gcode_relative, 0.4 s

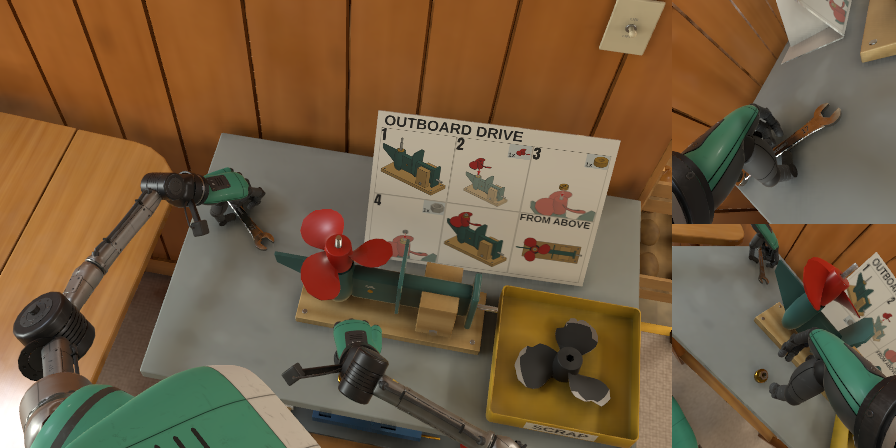R 412 6 96, -1 0 -100, 88 48 -1, 44, tips 15 17 124, 24 76 125, 7 76 125, -10 40 66, -22 39 60. L 644 343 2, 12 -9 -99, -82 56 -14, 15, tips 18 -26 106, 17 -68 108, 7 -43 74, -10 -40 66, -22 -39 60. Base. Camera -72 -208 1417, 47 22 -86, 42 -91 -1

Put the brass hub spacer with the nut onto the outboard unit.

T1 G91 G1 X4.1 Y1.3 Z-42.7
